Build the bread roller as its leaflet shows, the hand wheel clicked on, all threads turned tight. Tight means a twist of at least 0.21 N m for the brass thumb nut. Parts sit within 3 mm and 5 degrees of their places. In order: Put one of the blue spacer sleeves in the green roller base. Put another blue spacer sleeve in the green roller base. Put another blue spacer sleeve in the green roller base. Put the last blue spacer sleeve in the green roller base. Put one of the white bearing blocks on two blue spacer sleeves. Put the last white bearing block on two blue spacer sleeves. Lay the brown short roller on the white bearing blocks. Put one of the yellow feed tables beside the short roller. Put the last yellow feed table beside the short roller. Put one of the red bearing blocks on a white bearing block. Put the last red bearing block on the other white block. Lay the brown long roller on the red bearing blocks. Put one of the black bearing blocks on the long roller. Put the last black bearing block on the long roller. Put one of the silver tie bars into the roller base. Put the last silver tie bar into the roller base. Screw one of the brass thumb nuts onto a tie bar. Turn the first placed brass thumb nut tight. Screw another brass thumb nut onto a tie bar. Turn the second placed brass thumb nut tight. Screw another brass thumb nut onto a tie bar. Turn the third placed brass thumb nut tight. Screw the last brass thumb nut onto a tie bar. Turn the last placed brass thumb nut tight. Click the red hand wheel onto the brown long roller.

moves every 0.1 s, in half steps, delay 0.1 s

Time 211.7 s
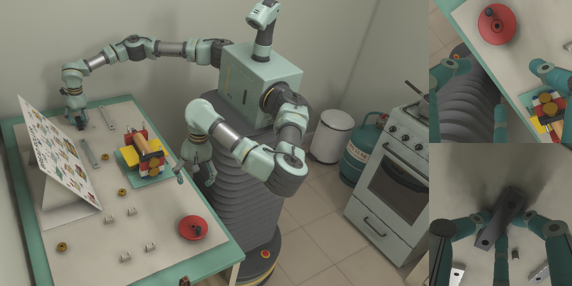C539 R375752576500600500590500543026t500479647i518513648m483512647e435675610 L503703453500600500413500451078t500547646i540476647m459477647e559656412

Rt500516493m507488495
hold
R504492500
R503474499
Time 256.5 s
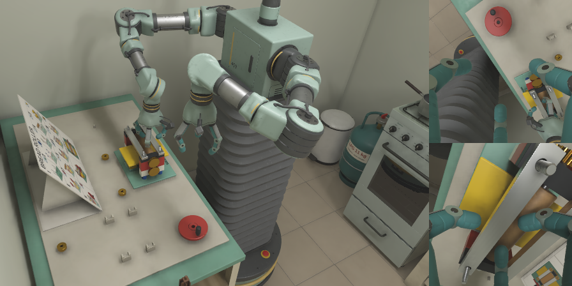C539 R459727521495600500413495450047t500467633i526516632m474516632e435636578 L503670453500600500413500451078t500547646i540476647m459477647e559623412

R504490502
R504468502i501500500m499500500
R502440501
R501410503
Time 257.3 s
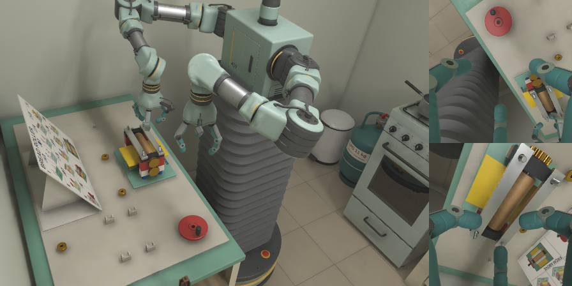C539 R459701521494600500413495450048t500468633i528516632m473516632e436618581 L503670453500600500413500451078t500547646i540476647m459477647e559623412

R503380504
R501404503
R501432503
R501464503
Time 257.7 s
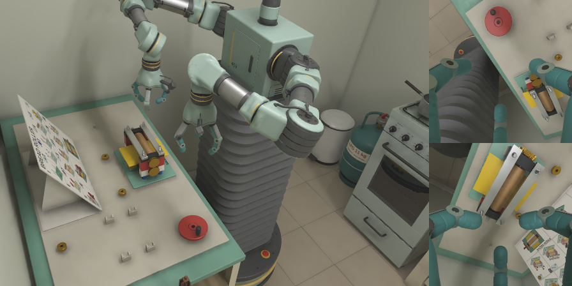C539 R459683521495600500413495450048t500468633i528516632m473516632e438606585 L503670453500600500413500451078t500547646i540476647m459477647e559623412

hold
R501496503
hold
hold
L503498504
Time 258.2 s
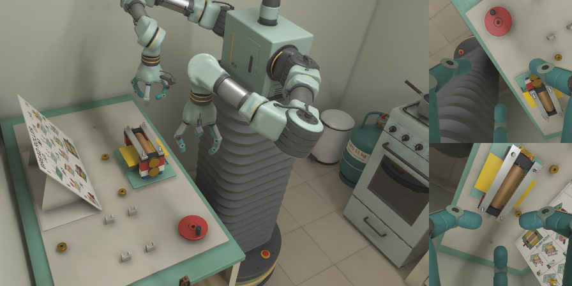C539 R459682521495600500413496450048t500468633i528516632m473516632e439605585 L503670453500600500413500451078t500547646i540476647m459477647e559623412

R502508501e498516499 L503506504e497510501
R502522501e498530499 L501522503e497524501
R501540503e498548499 L501540503e497544501
R501552503e498556499 L501552503e496556500
R501560503e497562496 L501560503e496560500
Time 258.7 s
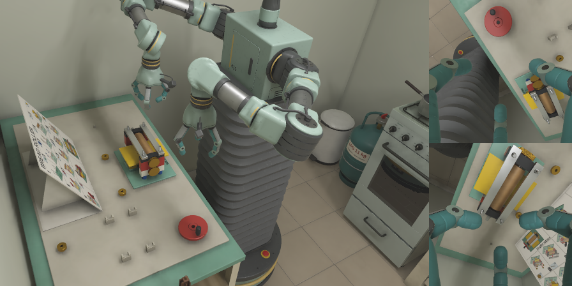C539 R459687521495600500413495450048t500468633i528516632m473516632e438612585 L503675453500600500413500451078t500547646i540476647m459477647e559629412

R503556504e497558496 L501556503e497556501
R503550504e499552497 L501550503e497550501
R503546504e500550500 L503544504e497548501
R501546503e500552500 L503544504e497550501
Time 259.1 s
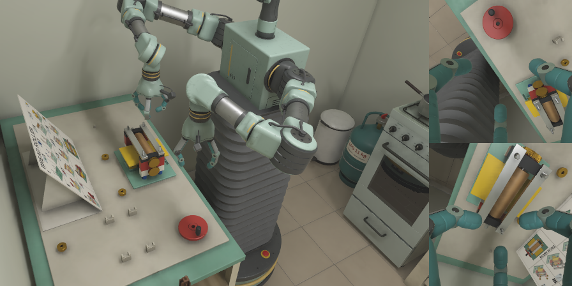C539 R459698521495600500413495450048t500468633i528516632m473516632e438621584 L503687453500600500413500451078t500547646i540476647m459477647e559639412

R501548503e500554500 L503546504e497552501
R501550503e500554500 L501548503e497554501
R501548503e501554498 L501548503e497554501
R501542503e502550501 L501542503e496550503
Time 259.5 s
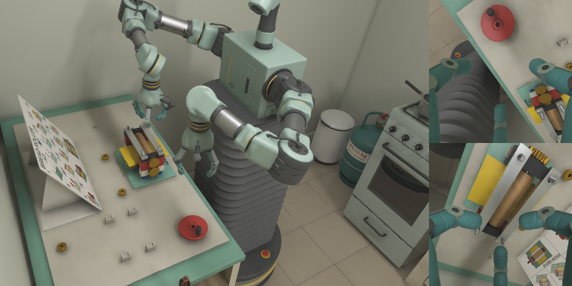C539 R459708521495600500413495450048t500468633i528516632m473516632e438631584 L503696453500600500413500451078t500547646i540476647m459477647e559648412

R502526501e502536501 L501526503e496536500
hold
hold
R503498504 L501498503
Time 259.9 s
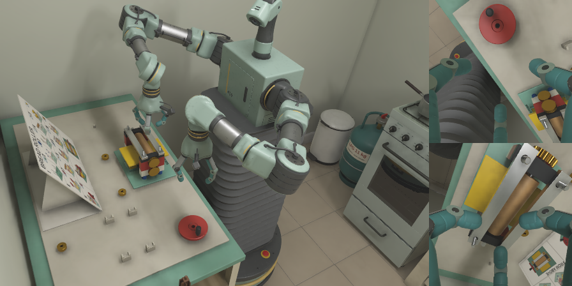C539 R459711521495600500413495450048t500468633i528516632m473516632e439635585 L503700453500600500413500451078t500547646i540476647m459477647e559653412

hold
hold
hold
Rt500499501i501501501m499500501
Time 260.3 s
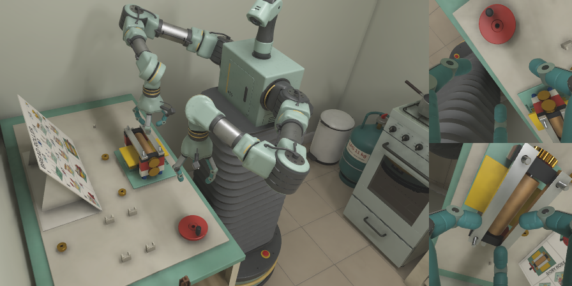C539 R459711521495600500413496450048t500468633i528516632m473516632e438635585 L503700453500600500413500451078t500547646i540476647m459477647e559653412

Rt500491508i509505508m491505508
Rt500478513i523513515m476514515
Rt500459513i536520513m464521513
Rt500462506i532519506m468519506
Rt500474499i521512499m480512499
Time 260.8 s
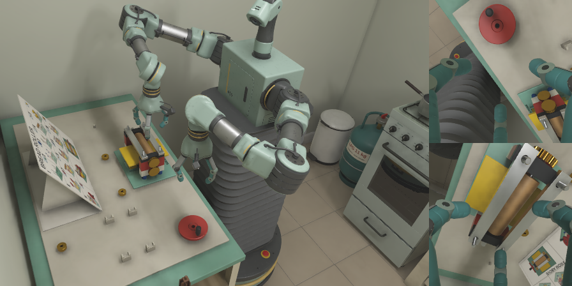C539 R459711521495600500413495450128t500429649i563536648m437536648e438635585 L503700453500600500413500451078t500547646i540476647m459477647e559653412

Rt500489498
hold
Rt500499500
Rm499500500
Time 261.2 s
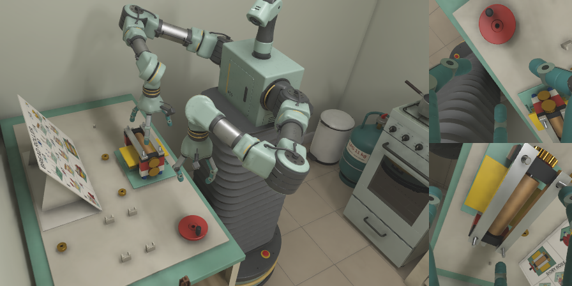C539 R459711521495600500413495450142t500418647i571541647m430541646e438635585 L503700453500600500413500451078t500547646i540476647m459477647e559653412

R499498497500502500500t500510500i494497500m506496500
R495496488500506500500t500513500i489494500m511493500
R492496480498508499500t500511500i490494500m510494500
R490496477498510499500t500507500i490494500m510494500
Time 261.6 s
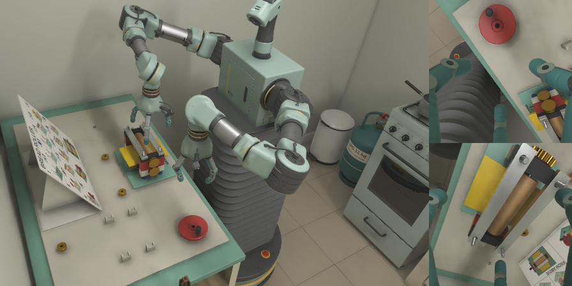C539 R459711519495600500412496452127t500429647i563536647m438536647e439635583 L503700453500600500413500451078t500547646i540476647m459477647e559653412

R487494473498512499500t500506500i490494500m510494500
R483494467500516500500i490494500m510494500
R481494459500518500500t500506500i490494500m510494500
R479494453498520499500t500507500i490494500m510494500
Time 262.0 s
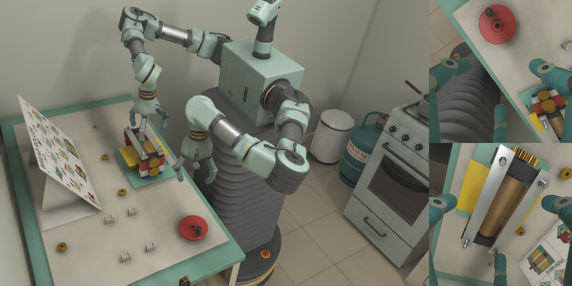C539 R455711513495600500408496461102t500437647i549528647m451528647e439635578 L503700453500600500413500451078t500547646i540476647m459477647e559653412

R478494451498520499500t500508500i490494500m510494500
R478494451498522499500t500508500i490494500m510494500
R478496451498522499500t500509500i490494500m510494500
R477498450498522499500t500509500i489494500m511494500
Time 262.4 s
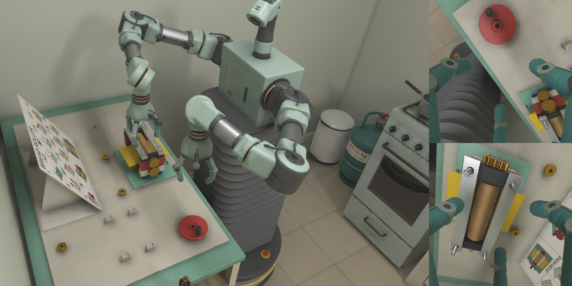C539 R451710503496600500404497473076t500447647i537521647m463521647e441637571 L503700453500600500413500451078t500547646i540476647m459477647e559653412

R476502451498522499500t500508500i489494500m511494500
R476508454498522499500t500511500i490494500m510495500
R479518458498524499500t500512500i495497500m505497500
R481526459498524499500t500513500i496498500m503498500
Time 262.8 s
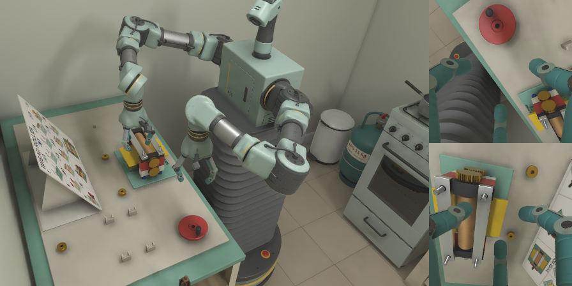C539 R447712494498600500401498487050t500460647i526515647m474515647e442639563 L503700453500600500413500451078t500547646i540476647m459477647e559653412

R482532461500524500500t500506499i498499499
R483536464500522500500t500504498i493496498m507496498
R483538467498522499500t500505500i499500500m501500500
R486542470498522499500t500505499i496498498m504498498
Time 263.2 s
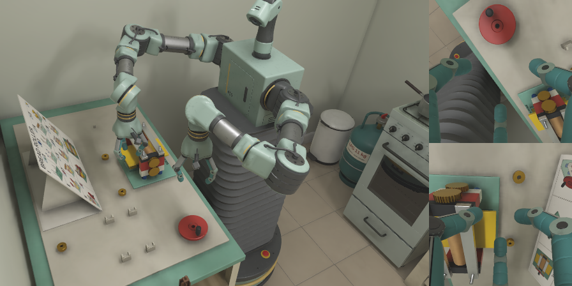C539 R444717488498600501400498500039t500468646i522513646m478513646e444645556 L503700453500600500413500451078t500547646i540476647m459477647e559653412

R487544473498522499500t500500501i503502501m497502501
R487546473498522499500t500501501
R489546474498520499500t500501501
R490546477498518499500
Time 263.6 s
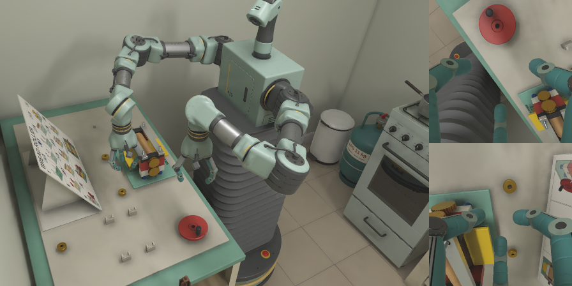C539 R442726482499600500401499514040t500471647i524514646m476514647e446652550 L503700453500600500413500451078t500547646i540476647m459477647e559653412

R490544479498516499500
R491542482498516499500
R492538485500512500500
R497532492500508500500
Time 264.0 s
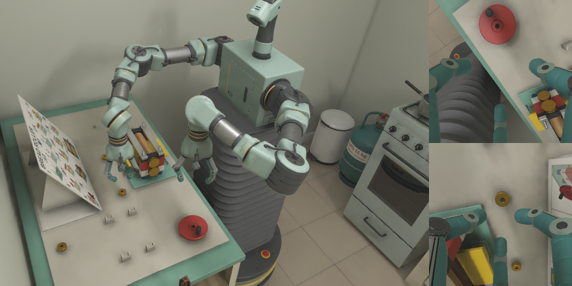C539 R440734477500600500403500524040t500472647i524514647m476514647e448659546 L503700453500600500413500451078t500547646i540476647m459477647e559653412

R498524499
R501520503
R501516503
R503510504
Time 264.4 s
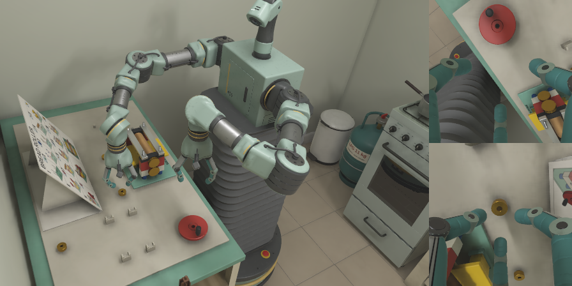C539 R439739476500600500404500527040t500472647i524514647m476514647e448662545 L503700453500600500413500451078t500547646i540476647m459477647e559653412

hold
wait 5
R500496504
hold
hold
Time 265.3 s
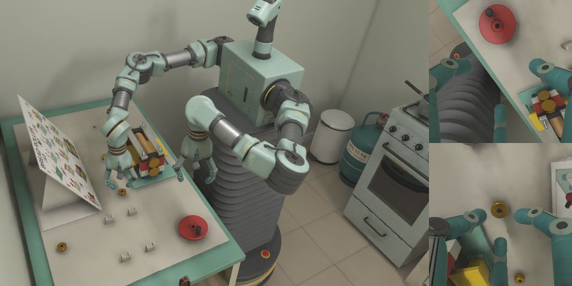C539 R439740477500600500404500526040t500472647i524514647m476514647e448663545 L503700453500600500413500451078t500547646i540476647m459477647e559653412

hold
R503514504
R504530505499500502500
R506548505
R504550505
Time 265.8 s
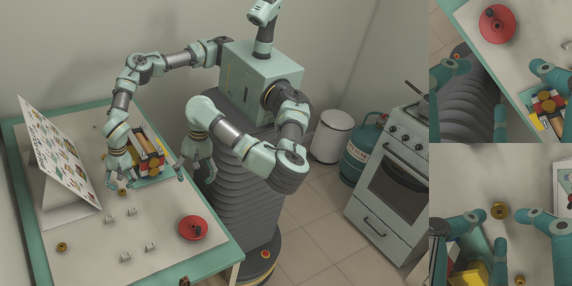C539 R439745477500600500404500527040t500472647i524514647m476514647e448665545 L503700453500600500413500451078t500547646i540476647m459477647e559653412

R504546505
R502534505
R502520505
R500506504
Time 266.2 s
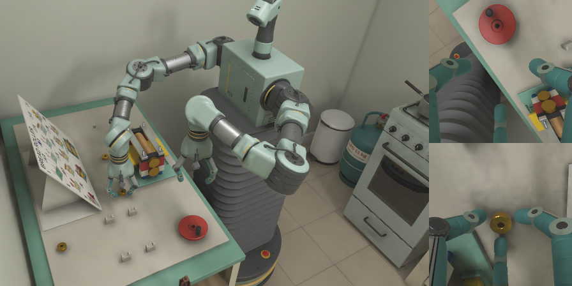C539 R440752477500600500404500526040t500472647i524514647m476514647e449670544 L503700452500600500413500451078t500547646i540476647m459477647e559653412

hold
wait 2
Rt500506500i496497500m505497500
hold
Rt500506500i495497500m505497500
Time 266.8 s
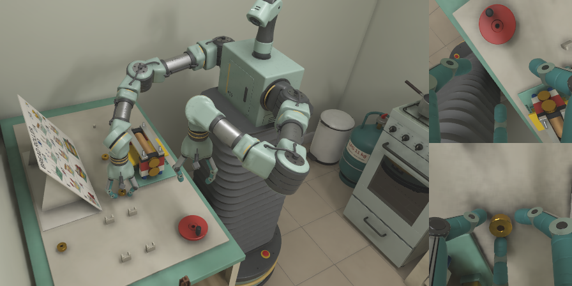C539 R440752477500600500404500526035t500475647i523513647m478513647e449671544 L503700453500600500413500451078t500547646i540476647m459477647e559653412

Rt500506500i495497500m505497500
Rt500506500i495497500m505497500
Rt500506500i495497500m505497500
Rt500502499i498499499m502499499
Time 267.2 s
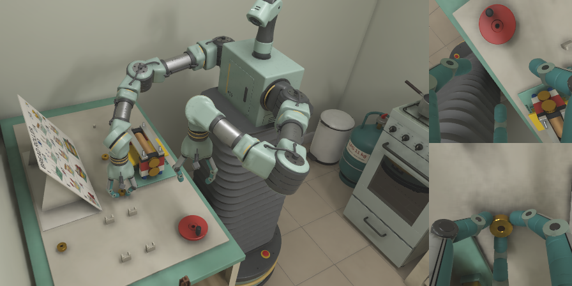C539 R440752477500600500404500526024t500482648i518511648m483510648e449670544 L503700453500600500413500451078t500547646i540476647m459477647e559653412

Rt500506497i493496496m508496496
Rt500510495i487492493m513492493
Rt500512494i485491492m515491492
hold
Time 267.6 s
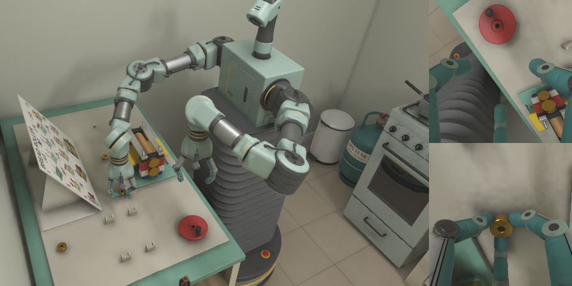C539 R440752477500600500404500526022t500483647i517510647m484510647e449671544 L503700453500600500413500451078t500547646i540476647m459477647e559653412

hold
R503474504
R503450504500498500500
R507422508500486500500
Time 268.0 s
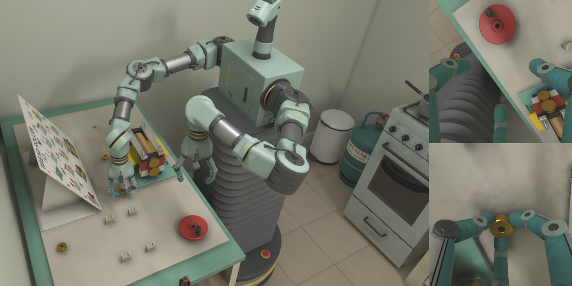C539 R440749477500600500404500526022t500483647i517510647m484510647e449668544 L503700453500600500413500451078t500547646i540476647m459477647e559653412

R517408515500472500500
R527394525500452500500
R534384534500438500500
R537380537501428498500
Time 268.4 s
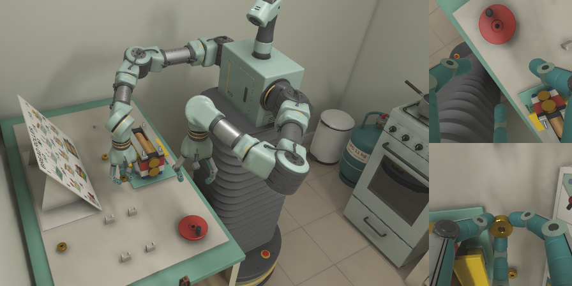C539 R443732480499600500400499501022t500483647i517510647m484510647e446654549 L503700453500600500413500451078t500547646i540476647m459477647e559653412

R541382539501424498500
R549394545501422498500
R559412555501420498500e494440546
R574442570501420498500
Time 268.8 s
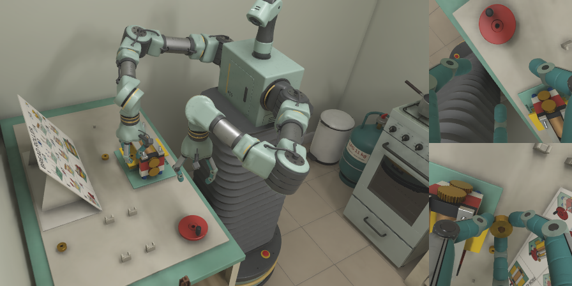C539 R452713488500600500411500455022t500483647i517510647m484510647e445640558 L503700453500600500413500451078t500547646i540476647m459477647e559653412

R587468581501422498500
R589486584501428498500
R584496577501434498500
R557514554501456498500
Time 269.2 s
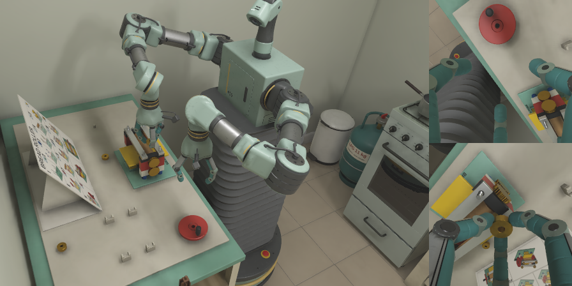C539 R468709503500600500444500417021t500483647i517510647m484510647e443634567 L503700453500600500413500451078t500547646i540476647m459477647e559653412

R532528530501476498500
R511526513
hold
R501502503
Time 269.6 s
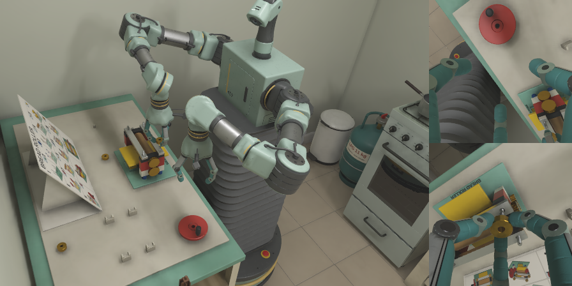C539 R471713505501600500450501414021t500483647i517510647m484510647e442636568 L503700452500600500413500451078t500547646i540476647m459477647e559653412

hold
hold
hold
R502502501
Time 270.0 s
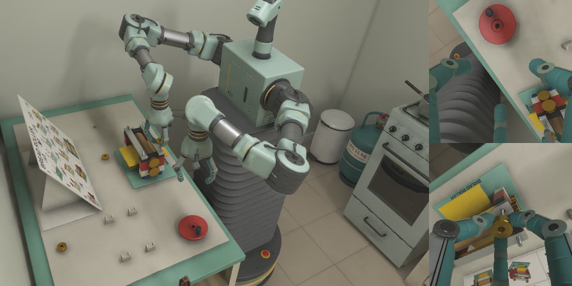C539 R471713506501600500450501414021t500483647i517510647m484510647e442637568 L503700453500600500413500451078t500547646i540476647m459477647e559653412

R502506501
R502508501499500502500
R503508504
R503510504
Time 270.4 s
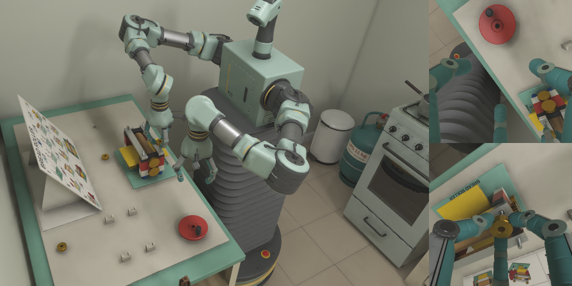C539 R471715505500600500450500414021t500483647i517510647m484510647e442637567 L503700452500600500413500451078t500547646i540476647m459477647e559653412

R503510504
R501510503
R501508503
R501510503
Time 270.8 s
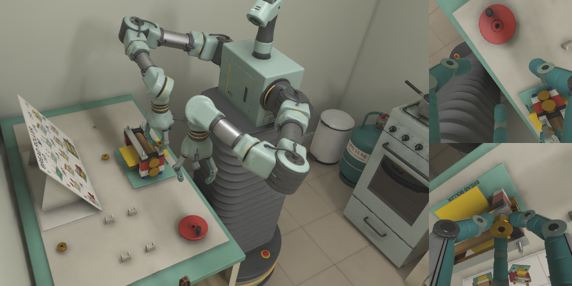C539 R471717505500600500449500414021t500483647i517510646m484510647e441639566 L503700453500600500413500451078t500547646i540476647m459477647e559653412

R501510503
R501510503
R501510503
R501510503
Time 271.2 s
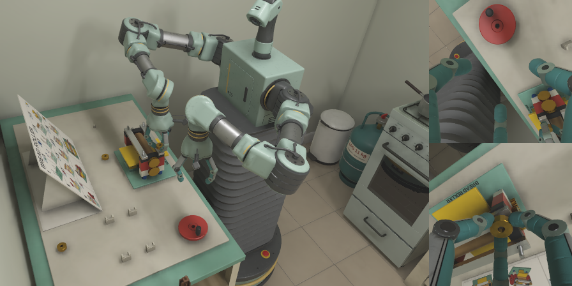C539 R471719505500600500450500414021t500483647i517510646m484510647e441640566 L503700453500600500413500451078t500547646i540476647m459477647e559653412

R501508503
R501504503
R501498503
hold
hold
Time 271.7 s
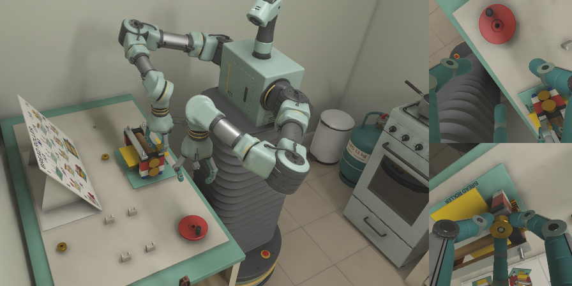C539 R471720505500600500450500414021t500483647i517510646m484510647e441641566 L503700453500600500413500451078t500547646i540476647m459477647e559653412

hold
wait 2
R501498503498544499500
R503498504500586500500
R503498504500618500500
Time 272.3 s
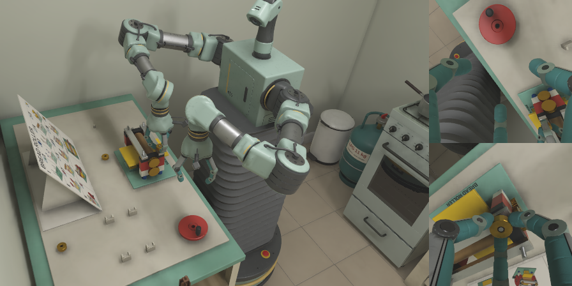C539 R471720505500600500431500427021t500483647i517510646m484510647e441642566 L503700453500600500413500451078t500547646i540476647m459477647e559653412

R503498504500624500500
R501498503500626500500
R501498503500626500500
R501498503499628502500
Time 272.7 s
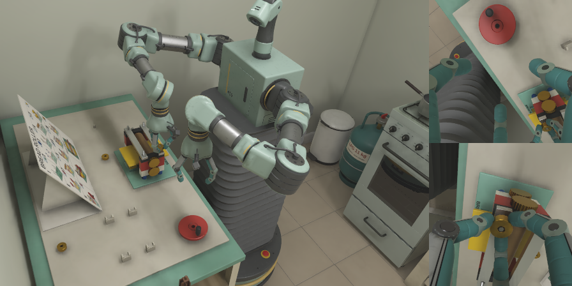C539 R471720505500600500400500495021t500483647i517510646m484510647e440646567 L503700453500600500413500451078t500547646i540476647m459477647e559653412

R501498503499628502500i486492493m514490491
R501498503500626500500e494532503
R501498503500626500500
R501498503500626500500
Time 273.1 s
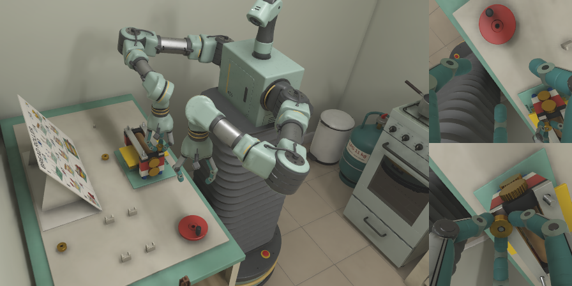C539 R471720505500600500433500574021t500482647i518509646m484510646e439651567 L503700453500600500413500451078t500547646i540476647m459477647e559653412

R503498504500626500500
R503498504500626500500t500511495i486493493m513490492
R503498504500626500500e496542498
R503498504500628500500
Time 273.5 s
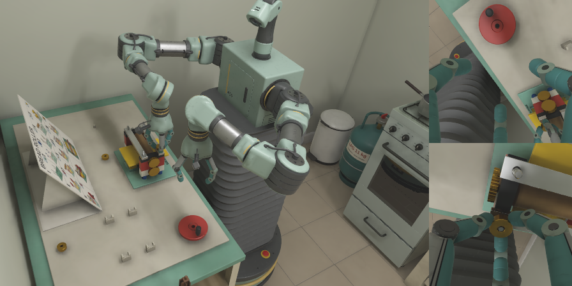C539 R471720505500600500495500600021t500482647i518509646m484510646e438656567 L503700453500600500413500451078t500547646i540476647m459477647e559653412

R503498504500628500500
R503498504500626500500
R503498504502626501500
R503498504500626500500
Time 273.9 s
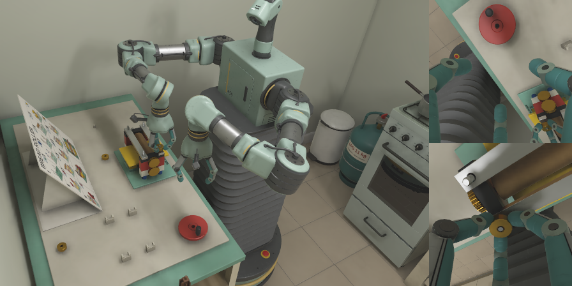C539 R471720505500600500567500574022t500482647i518509646m484509646e438663567 L503700453500600500413500451078t500547646i540476647m459477647e559653412

R503498504500626500500
R503498504500626500500
R503498504501626498500
R503498504500626500500
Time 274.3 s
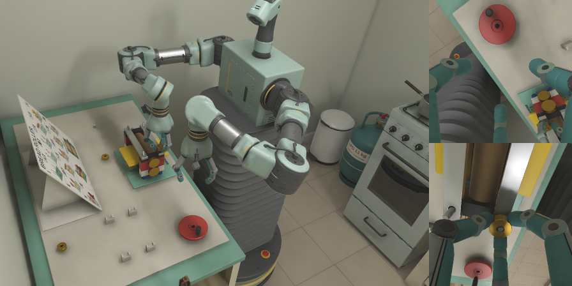C539 R471720505500600500600500505021t500482647i517509646m484509646e438669567 L503700453500600500413500451078t500547646i540476647m459477647e559653412

R503498504500626500500i486494493m512491493e506548497
R503498504500626500500
R503498504500626500500e505530496
R503498504500626500500
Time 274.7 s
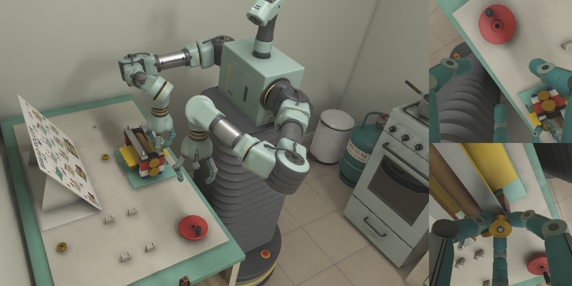C539 R471720505500600500568500426022t500482647i517510646m483509646e439676566 L503700453500600500413500451078t500547646i540476647m459477647e559653412

R503498504500620500500
R503498504500584500500t500508497i492495497m510493496
Rt500509496i490494495m511493494
Rt500511496i489493495m513492494
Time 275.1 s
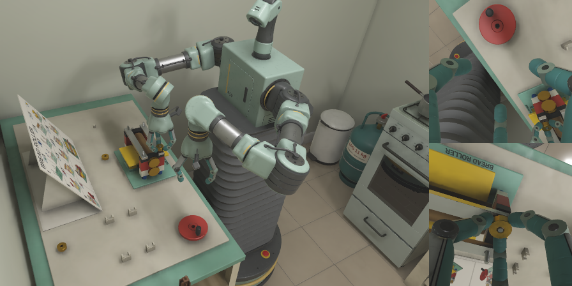C539 R471720505500600500528500404022t500482647i517510646m483509646e440680565 L503700453500600500413500451078t500547646i540476647m459477647e559653412

Rt500512495i488492494m515491492
hold
Rt500509496i491494495m511493494
R502498501500494500500t500503499i497498499m504497499
R501498503500488500500t500499500i501500500m499500500
R501498503498470499500t500498500i502501500m498501500
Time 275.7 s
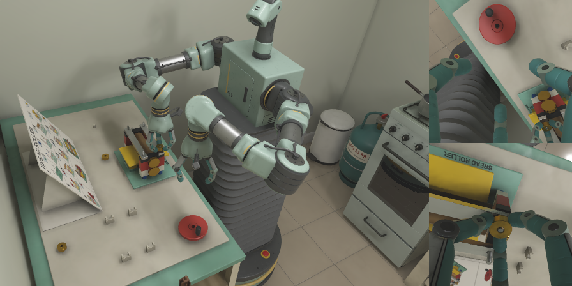C539 R471720505500600500528500404023t500481647i517510646m482509647e440679565 L503700453500600500413500451078t500547646i540476647m459477647e559653412

R501498503498448499500t500497500i503502500m497502500
R501498503500416500500t500496500i504502500m497502500
R501498503500390500500t500495500m497503500
R501498503500374500500m499502500
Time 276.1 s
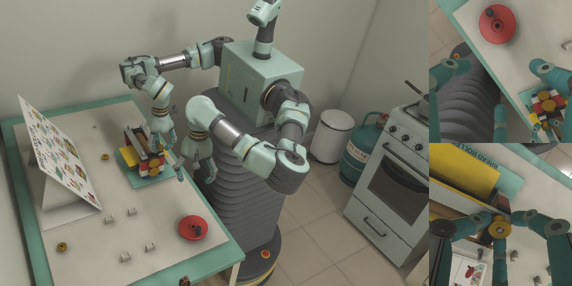C539 R471720505500600500568500427032t500476647i521512646m478511647e439675566 L503700453500600500413500451078t500547646i540476647m459477647e559653412

R501496503500370500500
R501496503498368499500
R501496503498368499500
R501498503500368500500t500501500
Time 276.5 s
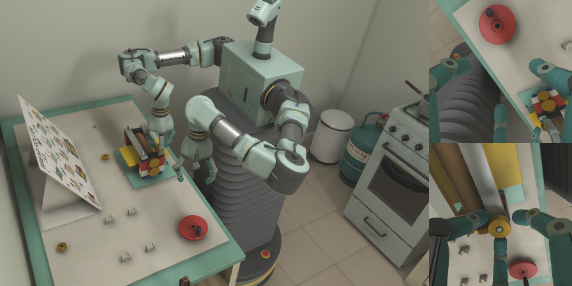C539 R471720505501600500600499500035t500474647i522513646m478513647e438667567 L503700453500600500413500451078t500547646i540476647m459477647e559653412

R501498503500368500500
R501496503500368500500e500468500
R501496503500368500500
R501498503500368500500
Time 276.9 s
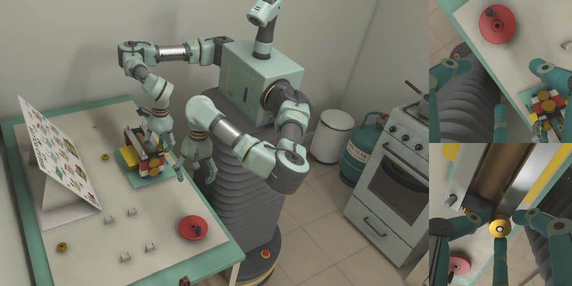C539 R471720505500600501569500573034t500475647i522513646m478513647e438660567 L503700453500600500413500451078t500547646i540476647m459477647e559653412

R501498503500368500500
R501496503498368499500
R503496504498368499500
R500496504500368500500
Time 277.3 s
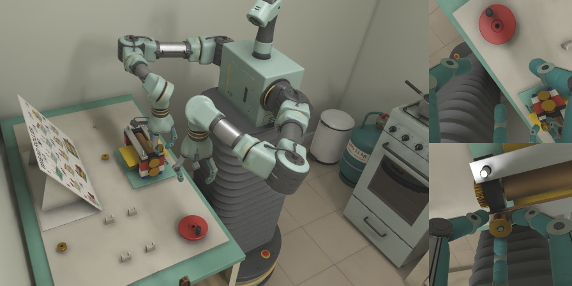C539 R471720505500600500493500600034t500475647i522513646m478513647e438654567 L503700453500600500413500451078t500547646i540476647m459477647e559653412

R500498504500368500500
R501498503500368500500
R501498503500368500500
R501498503500368500500
